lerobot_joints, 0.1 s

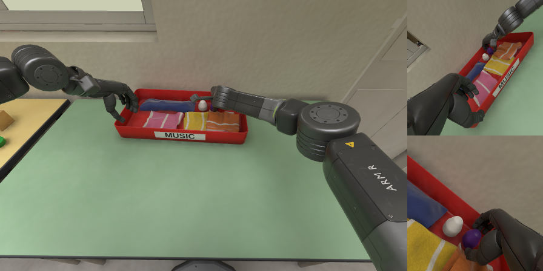R joints 93 7 -107 48 42 -40 74, 772 -49 45, 34 1 -94, 94 2 34, 47, tips 15 16 124, 21 77 125, 4 78 125, -12 78 122, -28 80 109. L joints 120 60 -109 103 95 -49 16, 546 240 176, 2 -8 -100, -88 47 -5, 35, tips 15 -22 124, 21 -72 125, 4 -72 125, -13 -73 122, -27 -75 109. Torso joints 208. Base. Head 0 40. Camera 141 1 514, 68 0 -74, 0 -100 0
{"right_j1.pos": 93.1, "right_j2.pos": 6.9, "right_j3.pos": -107.1, "right_j4.pos": 48.1, "right_j5.pos": 42.3, "right_j6.pos": -39.7, "right_j7.pos": 73.8, "right_grip.pos": 49, "right_thumb_x.pos": 15.1, "right_thumb_y.pos": 15.8, "right_thumb_z.pos": 124.2, "right_index_x.pos": 20.6, "right_index_y.pos": 77.1, "right_index_z.pos": 125.3, "right_middle_x.pos": 3.9, "right_middle_y.pos": 77.8, "right_middle_z.pos": 125.1, "right_ring_x.pos": -12.4, "right_ring_y.pos": 77.9, "right_ring_z.pos": 121.8, "right_little_x.pos": -27.9, "right_little_y.pos": 79.6, "right_little_z.pos": 108.9, "left_j1.pos": 120.5, "left_j2.pos": 60.3, "left_j3.pos": -109.2, "left_j4.pos": 102.6, "left_j5.pos": 94.8, "left_j6.pos": -49.0, "left_j7.pos": 15.6, "left_grip.pos": 37, "left_thumb_x.pos": 14.6, "left_thumb_y.pos": -21.6, "left_thumb_z.pos": 124.2, "left_index_x.pos": 21.0, "left_index_y.pos": -71.8, "left_index_z.pos": 125.2, "left_middle_x.pos": 3.7, "left_middle_y.pos": -72.2, "left_middle_z.pos": 125.5, "left_ring_x.pos": -12.8, "left_ring_y.pos": -72.7, "left_ring_z.pos": 121.6, "left_little_x.pos": -27.3, "left_little_y.pos": -74.6, "left_little_z.pos": 109.4, "t1.pos": 208.4, "forward.pos": 0.0, "left.pos": 0.0, "turn_left.pos": 0.0, "pan.pos": 0.0, "tilt.pos": 40.0}

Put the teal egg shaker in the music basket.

{"right_j1.pos": 93.4, "right_j2.pos": 7.0, "right_j3.pos": -106.9, "right_j4.pos": 48.4, "right_j5.pos": 42.5, "right_j6.pos": -39.9, "right_j7.pos": 73.6, "right_grip.pos": 49, "right_thumb_x.pos": 15.3, "right_thumb_y.pos": 16.0, "right_thumb_z.pos": 124.2, "right_index_x.pos": 20.5, "right_index_y.pos": 77.3, "right_index_z.pos": 125.4, "right_middle_x.pos": 4.0, "right_middle_y.pos": 77.8, "right_middle_z.pos": 125.7, "right_ring_x.pos": -12.4, "right_ring_y.pos": 77.3, "right_ring_z.pos": 121.8, "right_little_x.pos": -27.9, "right_little_y.pos": 79.1, "right_little_z.pos": 108.9, "left_j1.pos": 120.5, "left_j2.pos": 60.3, "left_j3.pos": -109.2, "left_j4.pos": 102.6, "left_j5.pos": 94.8, "left_j6.pos": -49.0, "left_j7.pos": 15.6, "left_grip.pos": 37, "left_thumb_x.pos": 14.8, "left_thumb_y.pos": -21.4, "left_thumb_z.pos": 124.2, "left_index_x.pos": 20.9, "left_index_y.pos": -72.0, "left_index_z.pos": 125.0, "left_middle_x.pos": 3.7, "left_middle_y.pos": -72.3, "left_middle_z.pos": 125.5, "left_ring_x.pos": -12.8, "left_ring_y.pos": -72.8, "left_ring_z.pos": 121.5, "left_little_x.pos": -27.3, "left_little_y.pos": -74.7, "left_little_z.pos": 109.4, "t1.pos": 208.4, "forward.pos": 0.0, "left.pos": 0.0, "turn_left.pos": 0.0, "pan.pos": 0.1, "tilt.pos": 40.0}
